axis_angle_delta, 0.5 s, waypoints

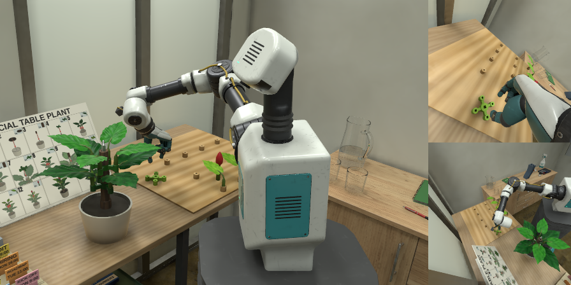R 309 -593 104, 0 1 -100, -71 -70 0, 22, tips 15 21 125, 15 72 126, 7 44 74, -10 40 66, -21 40 59. Base. Camera 240 906 823, -8 -91 -40, -100 6 6

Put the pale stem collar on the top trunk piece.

position: 0.1 -0.1 -7.8; rotation: -0.78 -0.49 0.38 0.5; gripper: 2.1; thumb: 0.0 0.0 0.0; index: 0.0 0.0 0.0; middle: 0.0 0.0 0.0; ring: 0.0 0.0 0.0; little: 0.0 0.0 0.0
base: 0.0 0.0 0.0
